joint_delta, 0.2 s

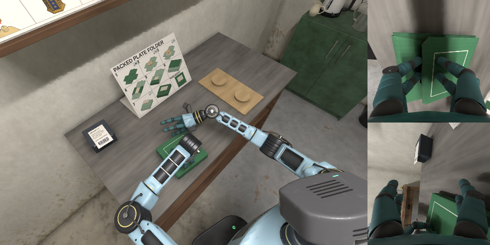R joints 52 14 -42 64 -85 51 -76, 635 46 918, 29 89 -35, 18 -41 -90, 112, tips 18 -67 131, 19 66 131, -19 66 131, -19 -66 131. L joints 73 26 -76 101 -119 97 80, 493 63 873, 25 5 -97, 95 17 25, 28, tips 19 24 131, 19 -20 130, -19 -22 131, -19 23 131. Torso joints 628. Base. Camera 146 249 1745, 48 -28 -83, -51 -86 0

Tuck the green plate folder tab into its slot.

R497500500498501499501500t500501500i500501500m500512494r500500500 L496500505489517501491497t500499500i500501500m500504499r500498500 B500500500
